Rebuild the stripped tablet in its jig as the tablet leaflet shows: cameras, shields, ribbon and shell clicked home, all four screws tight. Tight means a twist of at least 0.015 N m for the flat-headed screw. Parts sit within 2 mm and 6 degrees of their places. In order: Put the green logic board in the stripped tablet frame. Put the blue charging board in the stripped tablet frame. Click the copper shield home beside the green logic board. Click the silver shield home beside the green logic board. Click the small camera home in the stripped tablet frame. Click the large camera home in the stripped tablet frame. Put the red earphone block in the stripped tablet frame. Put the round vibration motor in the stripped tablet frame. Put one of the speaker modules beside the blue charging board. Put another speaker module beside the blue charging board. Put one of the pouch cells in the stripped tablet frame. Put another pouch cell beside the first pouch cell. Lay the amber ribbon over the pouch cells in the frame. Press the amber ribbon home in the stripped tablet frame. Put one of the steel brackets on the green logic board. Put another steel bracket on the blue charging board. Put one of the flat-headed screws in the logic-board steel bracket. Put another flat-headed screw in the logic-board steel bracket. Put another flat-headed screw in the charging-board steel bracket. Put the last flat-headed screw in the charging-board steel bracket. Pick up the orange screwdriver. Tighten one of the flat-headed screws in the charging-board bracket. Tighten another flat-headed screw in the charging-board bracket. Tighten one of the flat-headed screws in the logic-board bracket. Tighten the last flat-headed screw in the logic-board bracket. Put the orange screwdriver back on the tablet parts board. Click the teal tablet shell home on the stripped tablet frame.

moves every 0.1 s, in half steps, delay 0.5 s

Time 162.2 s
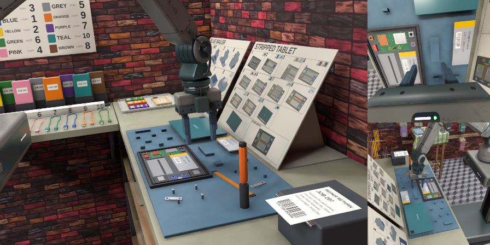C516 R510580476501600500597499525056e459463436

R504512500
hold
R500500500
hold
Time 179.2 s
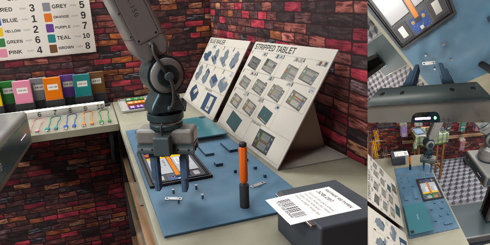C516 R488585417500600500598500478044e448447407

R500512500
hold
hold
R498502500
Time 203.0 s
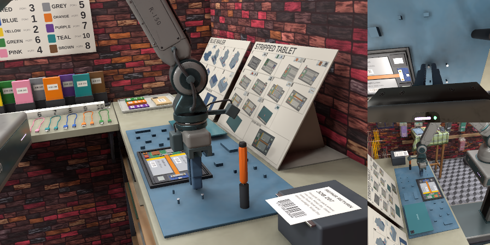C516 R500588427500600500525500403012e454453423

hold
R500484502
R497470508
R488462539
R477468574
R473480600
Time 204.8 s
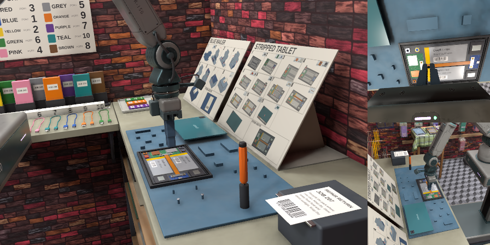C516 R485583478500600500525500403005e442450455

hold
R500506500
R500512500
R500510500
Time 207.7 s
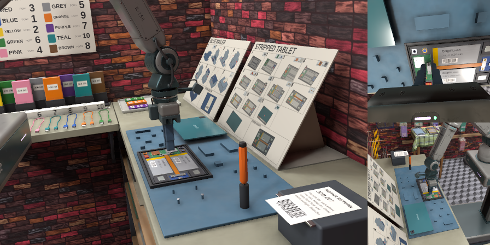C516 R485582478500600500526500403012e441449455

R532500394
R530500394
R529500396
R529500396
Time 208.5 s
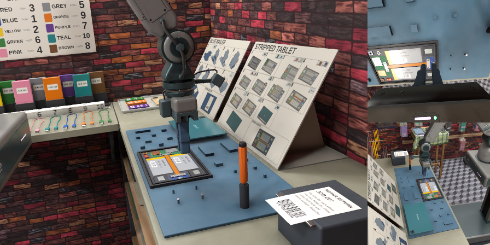C516 R496575438500600500525500403012e445444430

R506542478
R503528494
R500514500
hold
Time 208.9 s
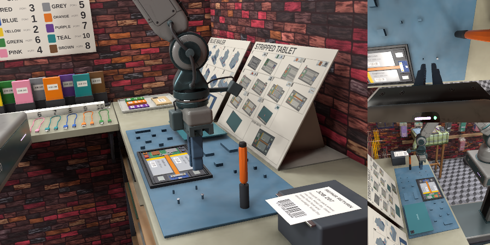C516 R502578419500600500525500403012e449447418

hold
hold
R500508500
R500518500
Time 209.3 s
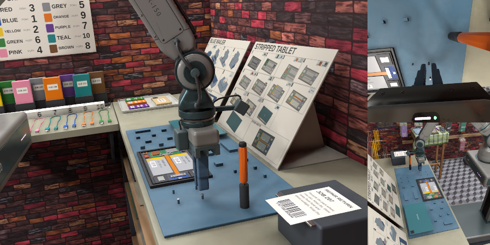C516 R503584416500600500525500403012e453452416

R500520500
R500514500
hold
R500502500
hold
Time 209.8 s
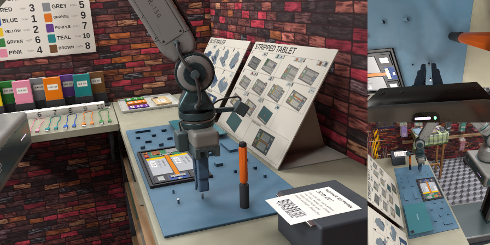C516 R503585416500600500525500403012e453452416

hold
R500500500500500500494
hold
hold
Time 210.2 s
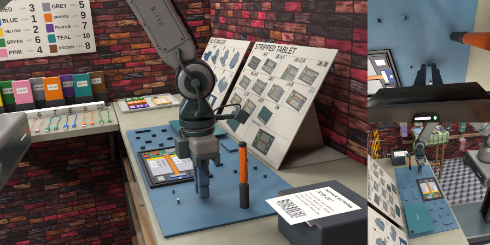C516 R503588416500600500525500403012e455454416

hold
hold
hold
R498486504
R493474511
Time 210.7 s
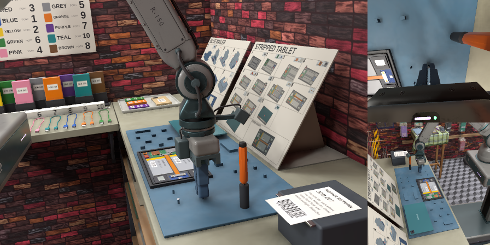C516 R503588416500600500525500403005e455454416

R476472540
R460478567
R452488586
R450498590
R455504580
R462508565
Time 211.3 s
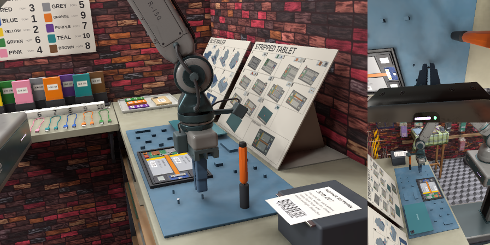C516 R501584419500600500525500403005e452450419

R476514540
R490518517
R498512504
hold
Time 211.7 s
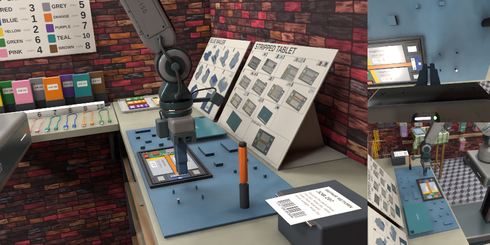C516 R491583437500600500525500403005e448446431

hold
hold
R502508500
R500514500
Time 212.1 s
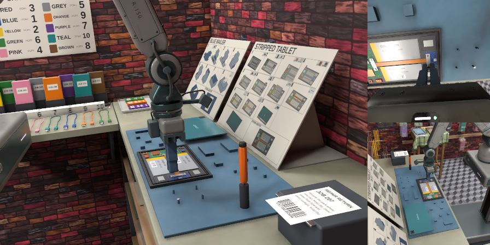C516 R487586443500600500525500403005e448448435

hold
hold
hold
R500502500
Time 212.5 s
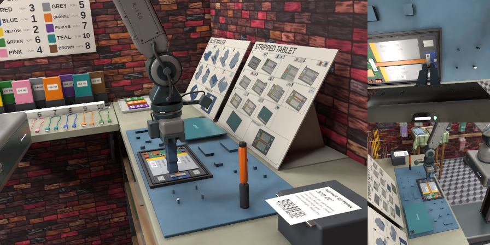C516 R487586443500600500525500403005e448448435

hold
R500504500
R500504500
hold
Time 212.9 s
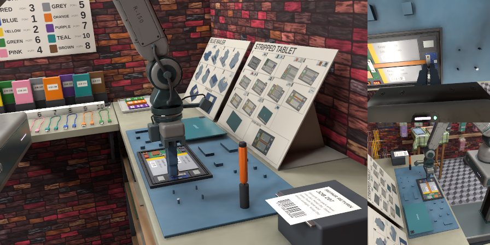C516 R487588443500600500525500403005e449449435

R500500500500500500510
R500500500500500500507
hold
hold
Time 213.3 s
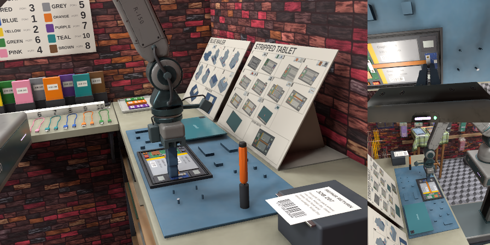C516 R487588443500600500525500403005e449449435

hold
hold
hold
hold
R500484498
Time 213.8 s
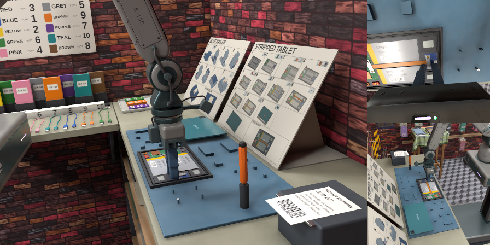C516 R487588443500600500525500403015e449450435

R501470492
R503464462
R509468426
R509480402
R509494396
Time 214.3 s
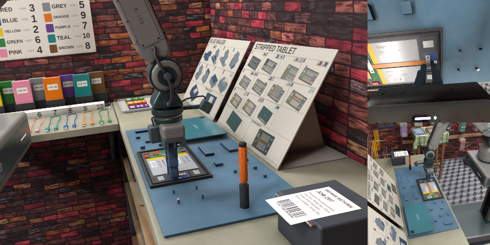C516 R487588443500600500525500403012e449450435

R508504406
R509510424
R504514454
R502516480
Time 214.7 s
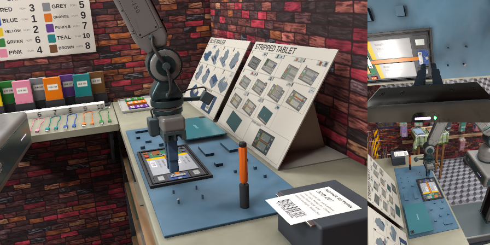C516 R488582435500600500525500403012e446445429

R501510494
R500504498
hold
hold
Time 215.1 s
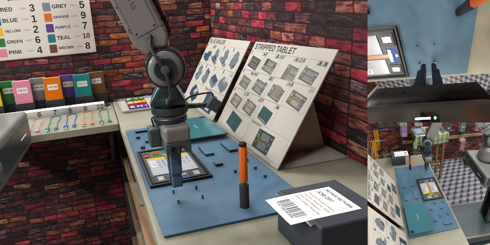C516 R490582414500600500525500403012e448446415

R500510500
R500518500
R502520500
R502514500
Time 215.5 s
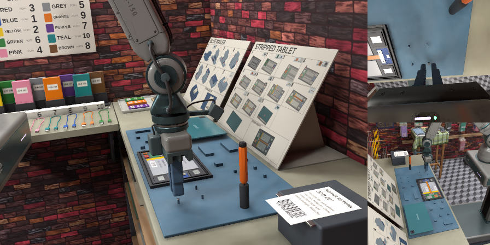C516 R490584413500600500525500403012e449447414

R500508500
hold
hold
hold
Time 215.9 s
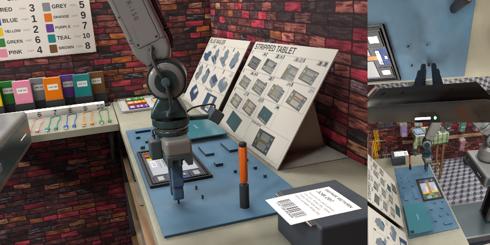C516 R490587413500600500525500403012e451449414

R500500500500500500494
hold
hold
hold
hold
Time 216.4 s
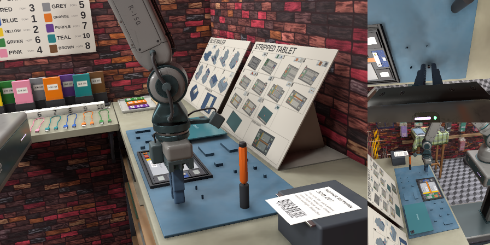C516 R490588413500600500525500403012e451449414

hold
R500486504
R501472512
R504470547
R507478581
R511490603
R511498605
